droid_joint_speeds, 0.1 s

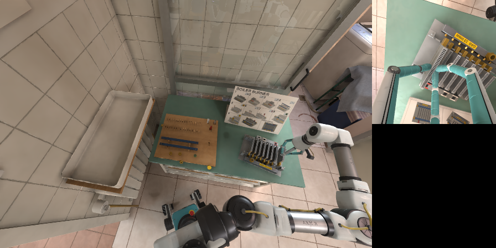R joints 91 122 -83 87 -86 92 102, 199 -722 117, 0 2 -100, 73 68 1, 6, tips 0 -12 199, 6 6 197, -4 6 198. Torso joints 245. Base. Camera 154 -36 993, 47 -18 -86, -36 -93 -1

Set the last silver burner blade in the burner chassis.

[0.00, 0.01, -0.12, 0.02, 0.01, -0.12, -0.01, 1.00, 0.000, -0.011, 0.000, 0.011, 0.010, 0.000, -0.020, 0.000, 0.000, 0.000, 0.000, 0.000, 0.00]
